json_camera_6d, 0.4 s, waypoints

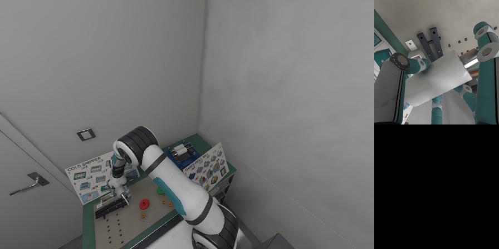R -447 424 811, -25 85 46, -64 22 -74, 48, tips 0 -32 146, 89 -29 145, 18 26 146, -19 26 146, -89 -29 145. Base. Camera 1033, 0 -80 -60
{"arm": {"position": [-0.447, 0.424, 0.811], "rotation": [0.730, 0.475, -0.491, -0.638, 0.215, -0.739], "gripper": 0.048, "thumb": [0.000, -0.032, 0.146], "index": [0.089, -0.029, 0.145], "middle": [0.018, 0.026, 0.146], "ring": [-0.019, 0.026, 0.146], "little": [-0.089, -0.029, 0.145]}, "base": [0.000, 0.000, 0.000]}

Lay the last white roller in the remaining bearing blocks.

{"arm": {"position": [-0.432, 0.362, 0.812], "rotation": [0.370, 0.580, -0.726, -0.860, -0.082, -0.504], "gripper": 0.034, "thumb": [0.000, -0.007, 0.133], "index": [0.089, -0.029, 0.145], "middle": [0.009, 0.008, 0.136], "ring": [-0.009, 0.006, 0.136], "little": [-0.090, -0.029, 0.145]}, "base": [0.000, 0.000, 0.000]}
